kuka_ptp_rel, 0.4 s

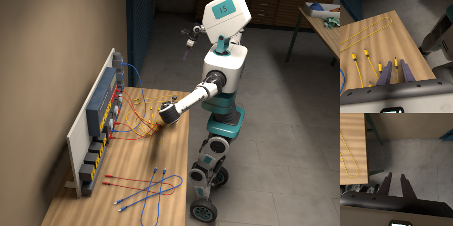R joints 132 90 -126 114 -92 81 -161, 415 -439 191, 25 2 -97, 10 -100 0, 32. L joints 72 64 -115 126 76 -26 -28, 303 99 18, 6 -64 -76, -100 -8 -1, 32. Torso joints 389. Base. Camera -196 1679 1274, 25 -76 -59, -93 -35 6

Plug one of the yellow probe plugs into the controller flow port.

L: PTP_REL {A1 -0.21, A2 0.18, A3 0.17, A4 0.31, A5 -0.97, A6 0.00, A7 1.13}
L: GRIP(0.2)
